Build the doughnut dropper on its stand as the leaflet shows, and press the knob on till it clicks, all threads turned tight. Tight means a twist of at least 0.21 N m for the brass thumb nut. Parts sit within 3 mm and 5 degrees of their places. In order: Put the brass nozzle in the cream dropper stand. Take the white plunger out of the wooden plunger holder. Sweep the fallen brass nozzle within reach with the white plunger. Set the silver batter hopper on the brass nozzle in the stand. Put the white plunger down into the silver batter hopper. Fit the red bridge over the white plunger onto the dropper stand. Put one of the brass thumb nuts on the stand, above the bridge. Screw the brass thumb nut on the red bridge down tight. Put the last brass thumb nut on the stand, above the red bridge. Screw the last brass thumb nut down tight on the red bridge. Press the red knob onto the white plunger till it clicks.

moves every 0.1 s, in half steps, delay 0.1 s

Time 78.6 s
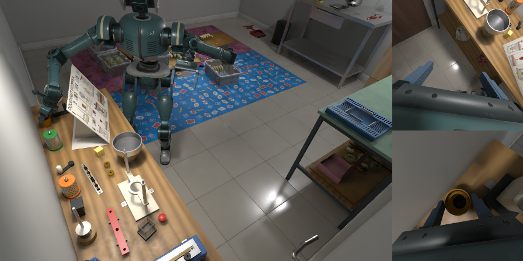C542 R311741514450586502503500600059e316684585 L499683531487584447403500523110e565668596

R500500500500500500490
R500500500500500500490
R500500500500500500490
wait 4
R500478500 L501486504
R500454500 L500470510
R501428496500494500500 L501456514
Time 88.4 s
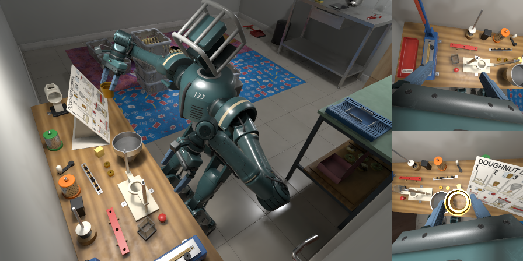C542 R417661484466586463426500567058e425654568 L493671375450584478460500592110e577666358

B505509492
B504507494
B503505496
hold
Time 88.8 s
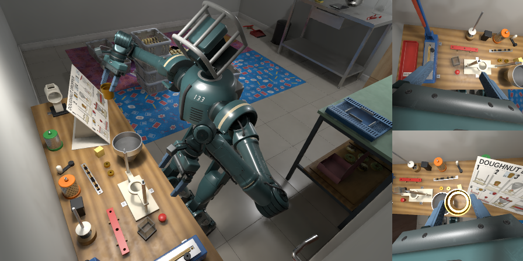C542 R417661483466586463427500569058e427654566 L492671372450584479461500592110e575666354

hold
hold
hold
hold
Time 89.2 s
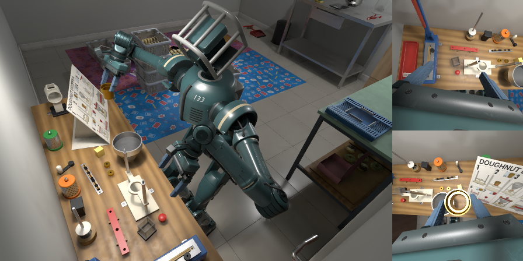C542 R417661483466586463427501569058e427654566 L492671372450584479461500592110e575666354

R513506485 L479506496500498500460
R527516470 L456510494500496500460
R541528451 L431516489500494502460e437510490
R553536439 L413520484498494502460e426504494
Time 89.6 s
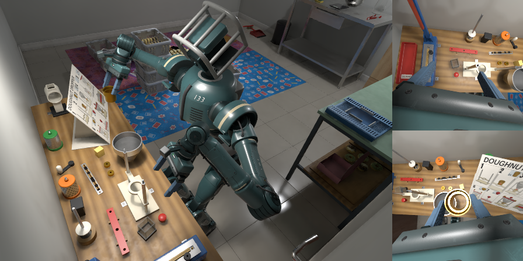C542 R422665477466586463427500569058e423655560 L483673371450584478459500591091e566668352

R562540431 L403524482498492502460
R562540429e466490411 L399524483498492502460
R561542427e472486406 L399526483498492502461
R561540425e477480403 L397524483498492502500
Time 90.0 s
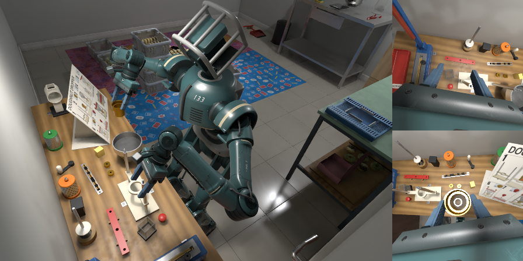C542 R435674462465586464428500569058e416653541 L462678368451583474454500589055e547671353

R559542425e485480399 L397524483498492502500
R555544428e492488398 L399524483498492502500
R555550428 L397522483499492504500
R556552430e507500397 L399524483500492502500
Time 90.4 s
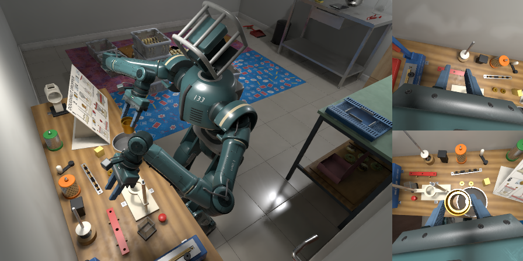C542 R447684447465586464428500569058e414652518 L440683365452583471449500586034e530673357

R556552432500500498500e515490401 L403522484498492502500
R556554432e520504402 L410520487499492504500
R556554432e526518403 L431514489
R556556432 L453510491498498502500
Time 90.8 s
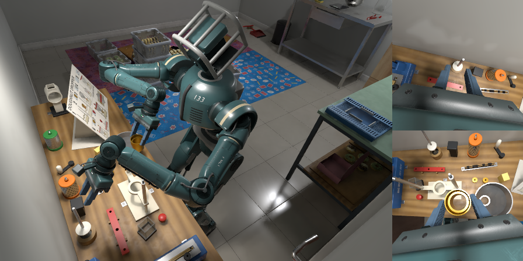C542 R459696432465586464428500569049e418652497 L422688362453582469445500583034e516672364

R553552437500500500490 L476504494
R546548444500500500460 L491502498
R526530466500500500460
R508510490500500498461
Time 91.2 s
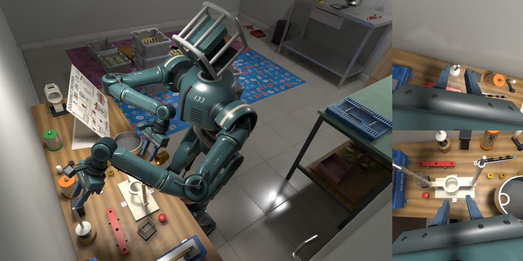C542 R468705421465586464428499569030e425657482 L419688361452582468444500583034e514672365

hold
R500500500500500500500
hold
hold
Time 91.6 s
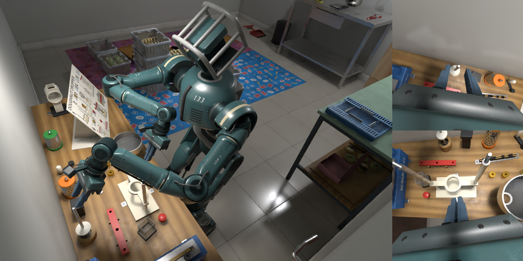C542 R468705421465587464428500569000e425658482 L419688361452582468444500583034e514672365

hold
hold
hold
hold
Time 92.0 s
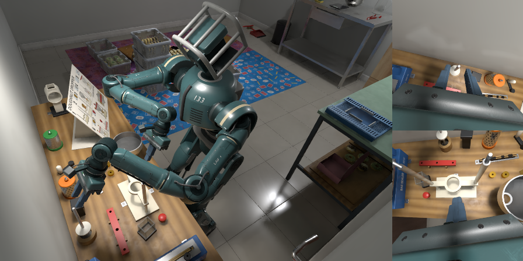C542 R468705421465587464428500569000e425658482 L419688361452582468444500583034e514672365

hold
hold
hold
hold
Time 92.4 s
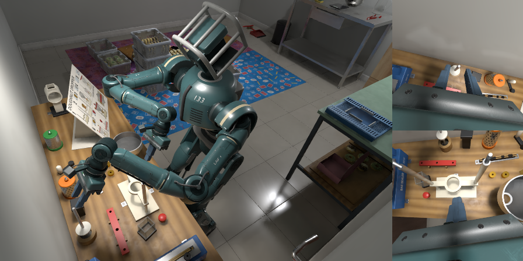C542 R468705421465587464428500569000e425658482 L419688361452582468444500583034e514672365

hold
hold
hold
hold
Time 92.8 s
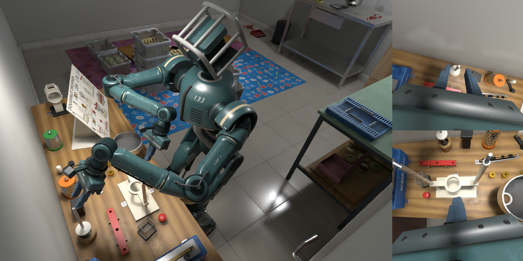C542 R468705421465587464428500569000e425658482 L419688361452582468444500583034e514672365

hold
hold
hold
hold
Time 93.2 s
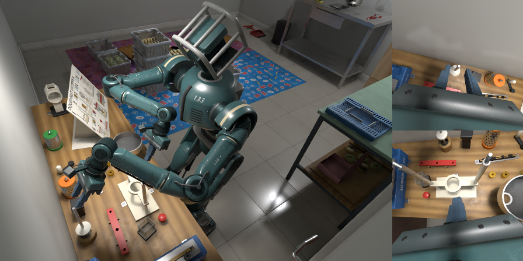C542 R468705421465587464428500569000e425658482 L419688361452582468444500583034e514672365

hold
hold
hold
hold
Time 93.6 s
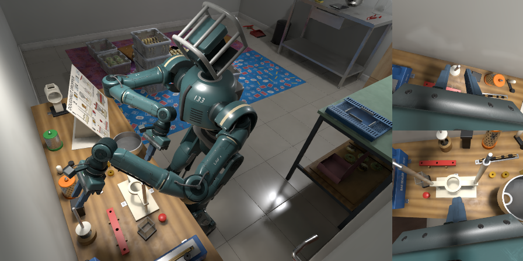C542 R468705421465587464428500569000e425658482 L419688361452582468444500583034e514672365

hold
R489496504497502505540 L519496504500502500500
R478490510491502508540 L542492508
R467484519486504513540 L569486511500504498500
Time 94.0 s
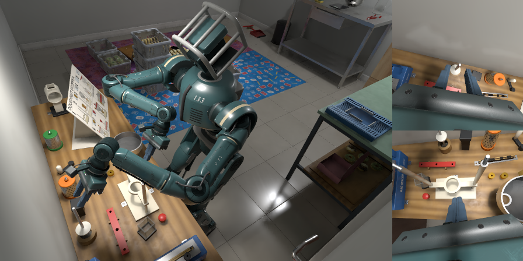C542 R466704422462584462429500570008e424657484 L423688362452582468445500584034e518672363

R459480522483504518540 L586484514502508498500
R455478521481506518540 L598480514502508498500
R457478521483504518540 L603482517502508498500
R467484517487504515540 L601480517502508498500
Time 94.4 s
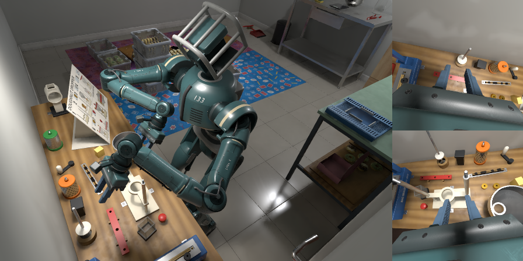C542 R458701426452575454431500572040e421655490 L440684365451582471449500586034e528673358

R478488512492502510536 L601480517502508498500
L603480515502508498500
R496498501 L603482517502508498500
R500500498500502500500 L601482517502508498500
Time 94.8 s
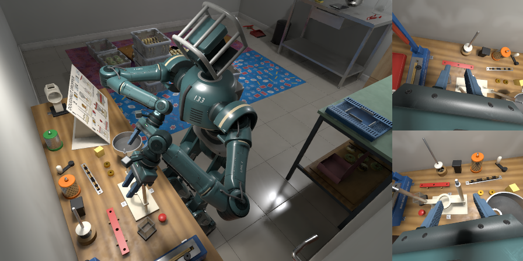C542 R454698428448570451432500573080e419654494 L465680368450583474455500589034e551672352

R500500500 L601480517502508498500
L599480515502506498500
L591482515502506498500
L569486511502506498500
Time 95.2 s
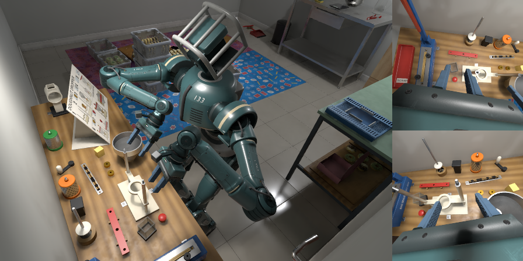C542 R454698428447570451432500573080e419654494 L485676371450583477459501591034e571667353

L546490507
L521496504502502500500
hold
L502500500
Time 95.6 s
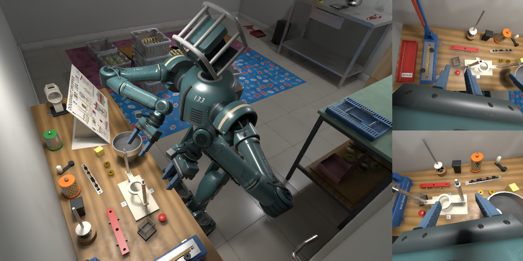C542 R454698428447570451432500573080e419654494 L491675372450584479461500592034e579665354

hold
hold
hold
B496499500
B488496500
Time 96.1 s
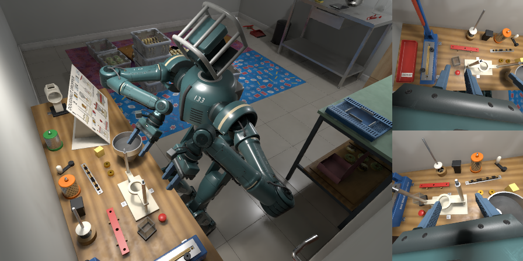C542 R454698428447570451432500573080e419654494 L492675372450584479461500592034e579664355

L500498502 B479493500
B470490499
B462488499
B455486499
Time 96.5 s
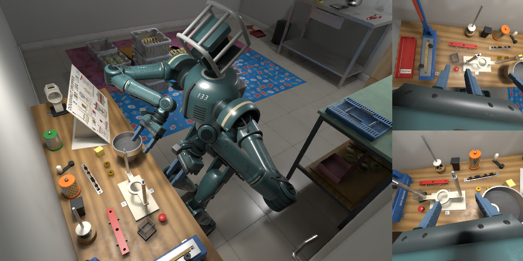C542 R460699436447570452432500574080e427654504 L497675380450584479461500592034e586665364

B448484499
B443482499
B439481499
B436480499
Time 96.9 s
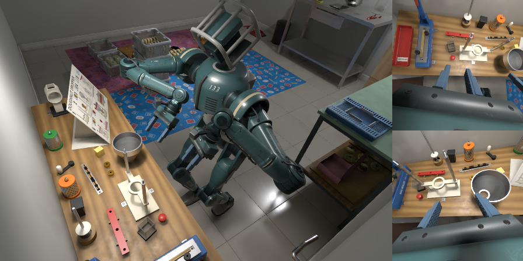C542 R474698455447570452432500574080e442654524 L512674399450584479462500592034e601665384

B433479499
B432478499
B432478498
B434479498
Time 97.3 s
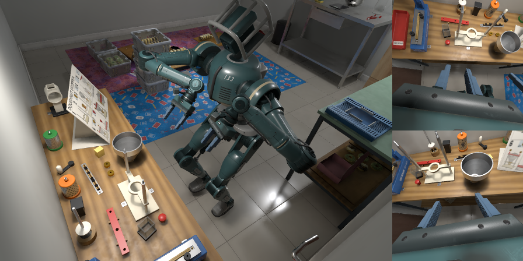C542 R493698479447570452433500574080e461654548 L530674423449584479462500592034e619665407

B436480499
B439481499
B443483499
B449484499
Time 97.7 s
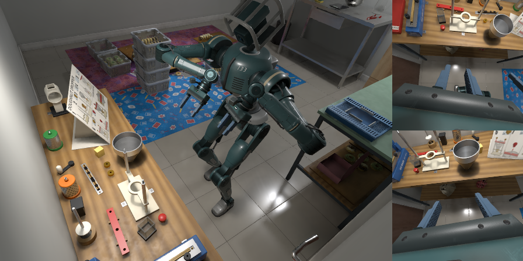C542 R510698501447570452433500574080e478654570 L547674445449584479462500593034e635665429

B455486499
B463488499
B470491500
B479493500
